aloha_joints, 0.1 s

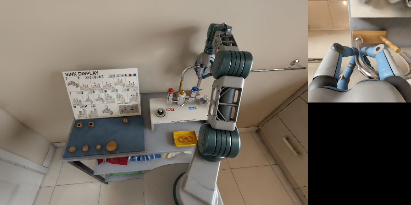R joints 33 -19 34 65 -1 81 -57, 652 -197 195, 0 0 -100, 71 70 0, 14, tips 0 -18 155, 16 0 157, 0 16 155, -17 0 157. Torso joints 574. Base. Head -5 50. Camera 17 156 722, 64 -6 -77, -9 -100 0
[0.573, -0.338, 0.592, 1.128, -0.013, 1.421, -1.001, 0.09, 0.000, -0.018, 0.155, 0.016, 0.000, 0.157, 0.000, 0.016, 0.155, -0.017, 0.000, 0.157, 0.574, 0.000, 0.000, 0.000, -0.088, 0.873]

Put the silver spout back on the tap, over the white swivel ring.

[0.546, -0.301, 0.584, 1.034, -0.040, 1.523, -0.983, 0.00, 0.000, 0.007, 0.140, -0.024, 0.000, 0.126, 0.000, -0.019, 0.129, 0.024, 0.000, 0.125, 0.574, 0.000, 0.000, 0.000, -0.087, 0.873]
